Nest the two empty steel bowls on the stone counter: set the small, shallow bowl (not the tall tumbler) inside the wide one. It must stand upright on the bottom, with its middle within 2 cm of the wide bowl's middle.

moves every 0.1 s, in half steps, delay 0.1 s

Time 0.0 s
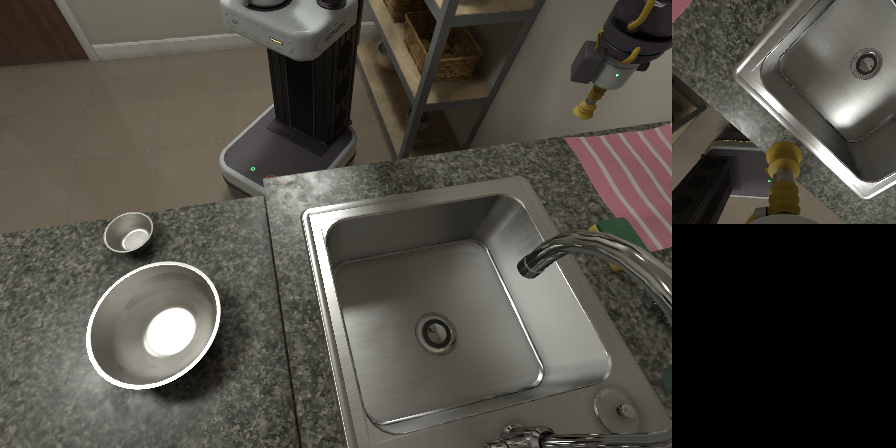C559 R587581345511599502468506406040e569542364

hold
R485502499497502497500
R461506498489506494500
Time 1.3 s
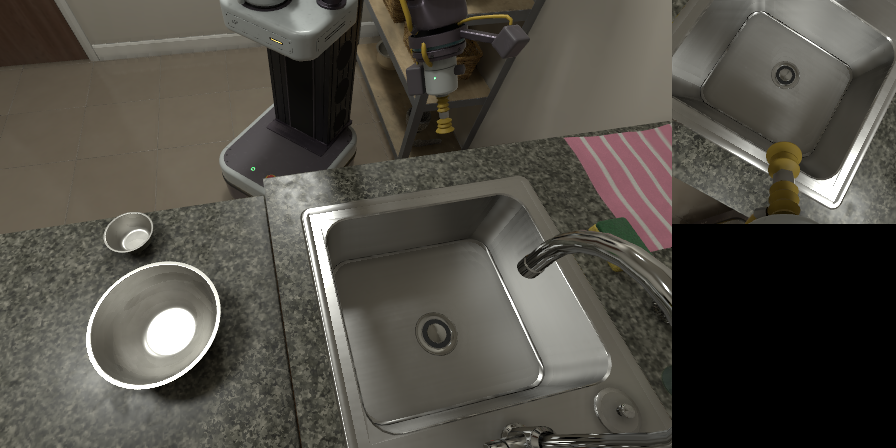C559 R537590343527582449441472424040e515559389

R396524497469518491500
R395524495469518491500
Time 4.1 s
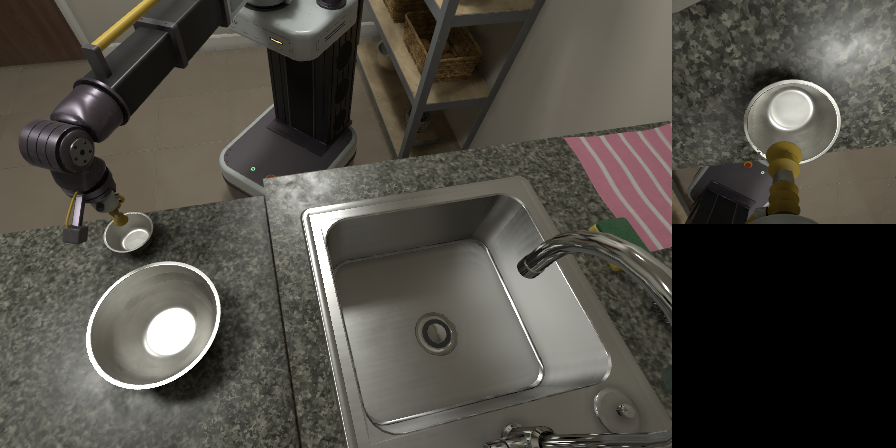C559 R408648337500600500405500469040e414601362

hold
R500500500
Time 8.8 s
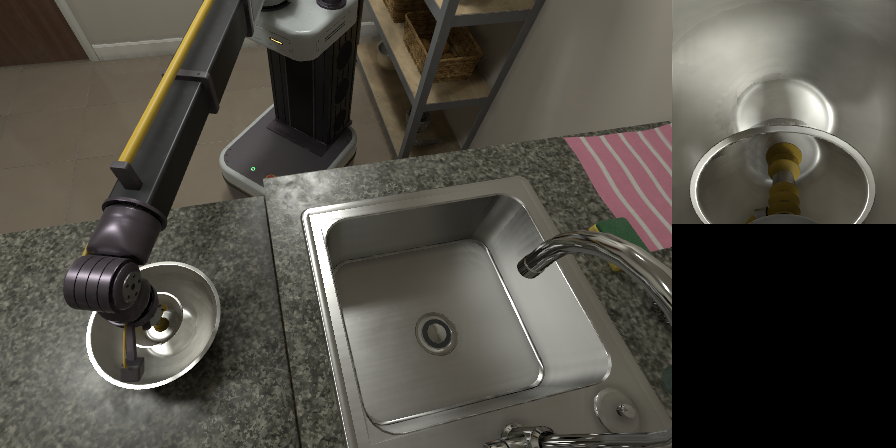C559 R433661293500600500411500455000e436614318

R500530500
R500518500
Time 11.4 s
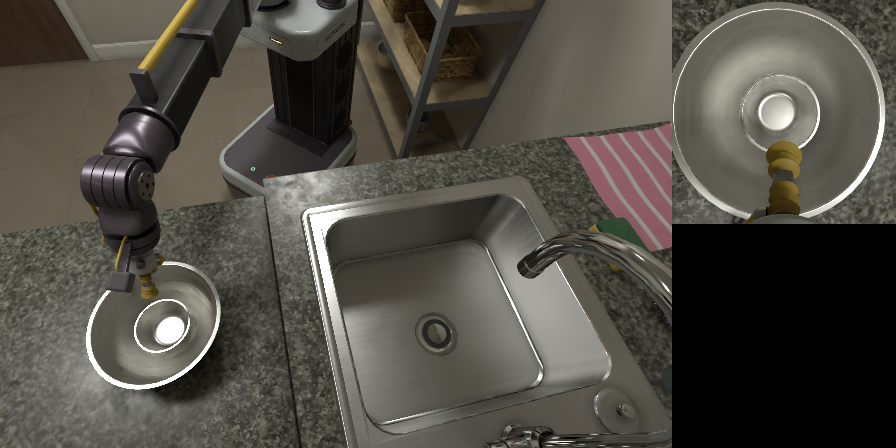C559 R434636302496587450411474462040e439596353

R504460544465500503500
R503464548463500504500
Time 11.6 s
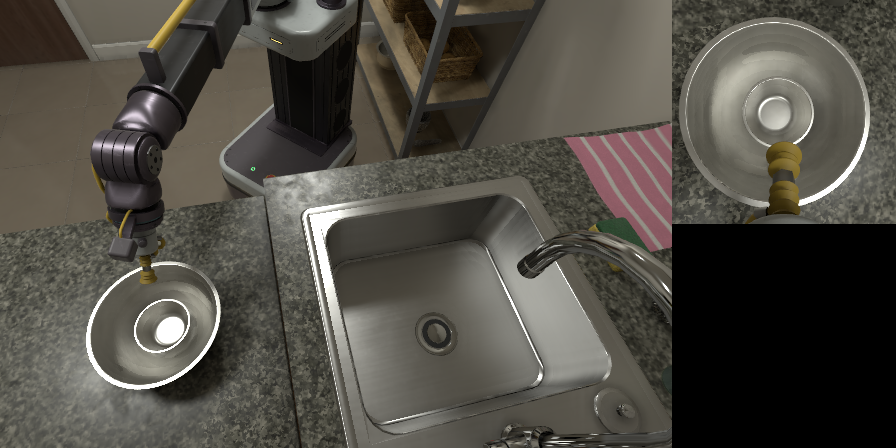C559 R434632306495580440411468466040e440596362

R504466550463500504500
R504474545467500504500
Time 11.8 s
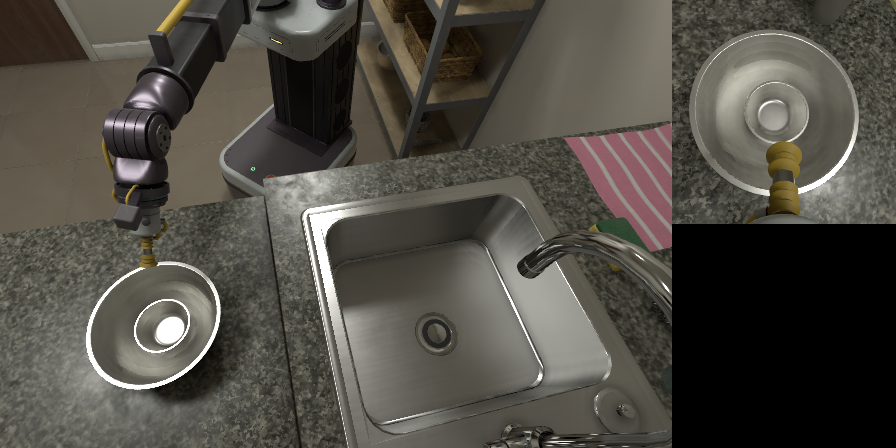C559 R435628311494571430412463471040e441597372

R503482535475500503500
R502490523484500502500
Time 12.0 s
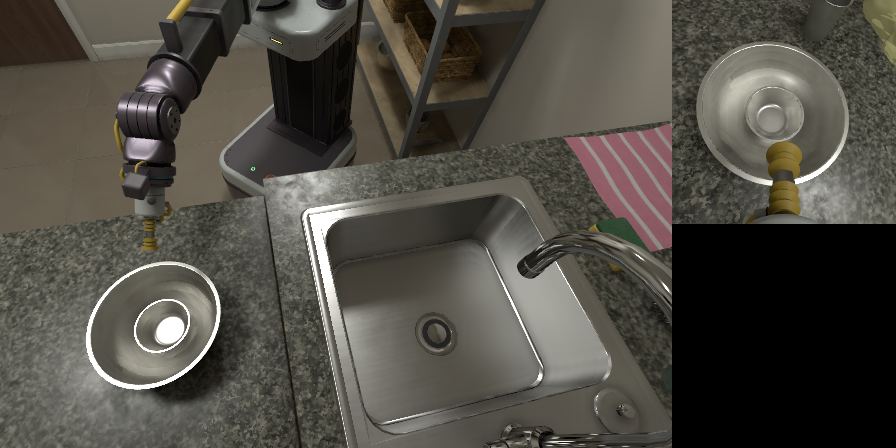C559 R435625315493563422412459475040e441598379

hold
hold
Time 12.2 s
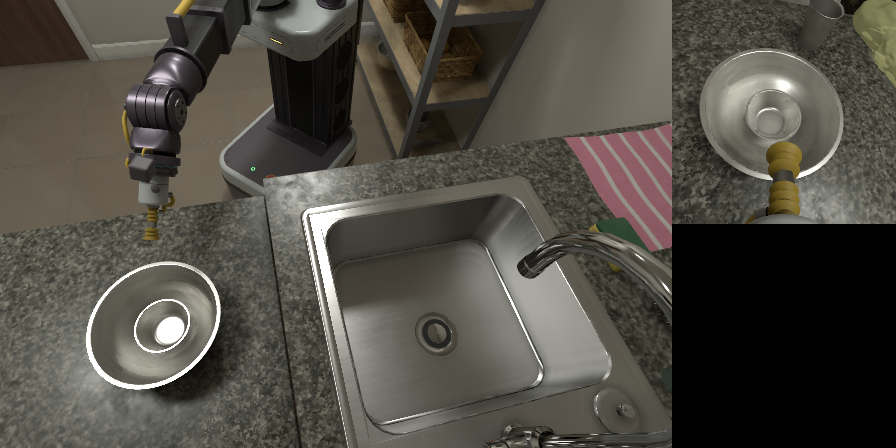C559 R436624317492559419413457477040e442599381

R499500498
hold
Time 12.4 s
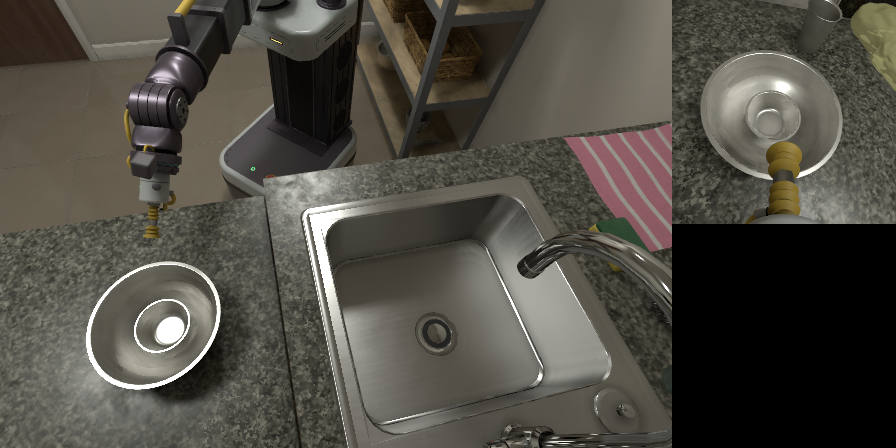C559 R436624317492559419413457477040e442599381

hold
hold
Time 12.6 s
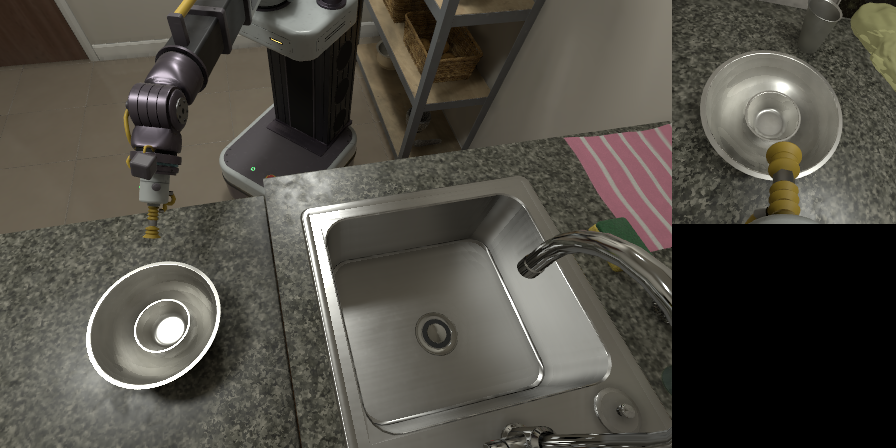C559 R436624317492559419413457477040e442599381

hold
hold
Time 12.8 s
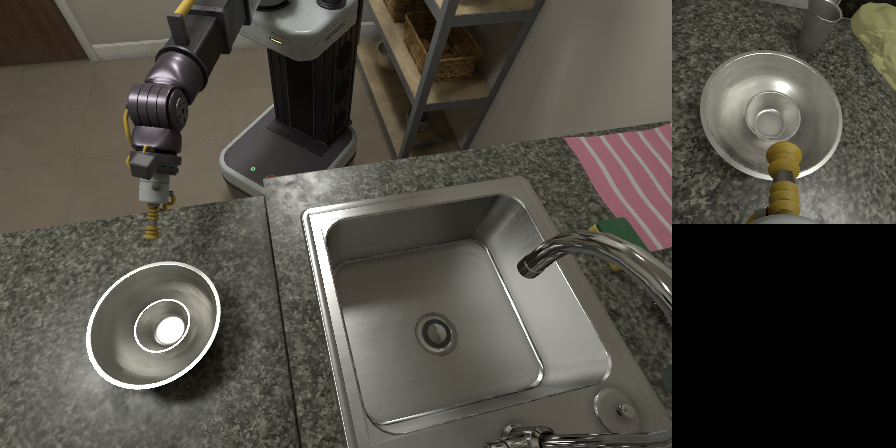C559 R436624317492559419413457477040e442599381

hold
hold
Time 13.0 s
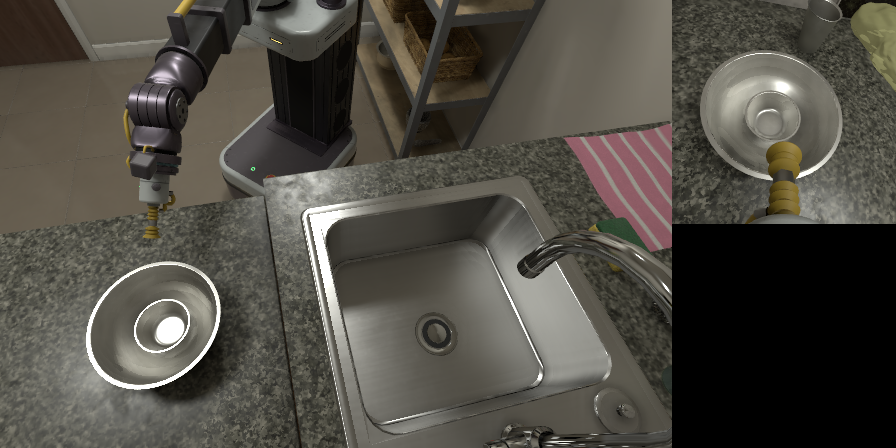C559 R436624317492559419413457477040e442599381

hold
hold
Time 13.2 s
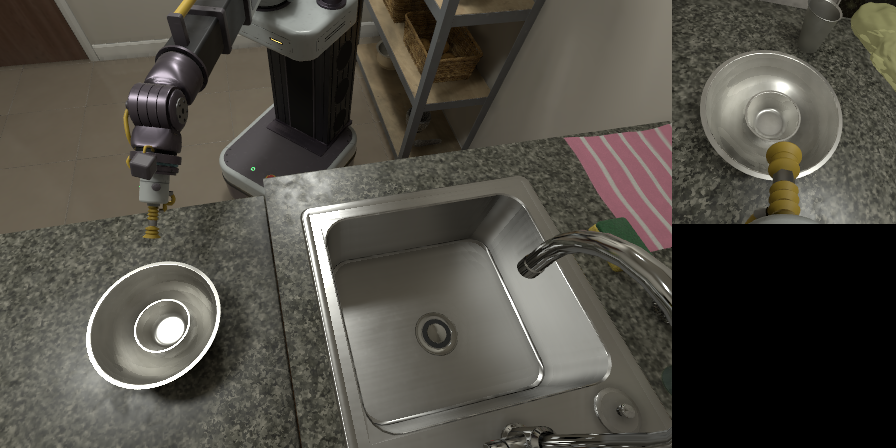C559 R436624317492559419413457477040e442599381

done
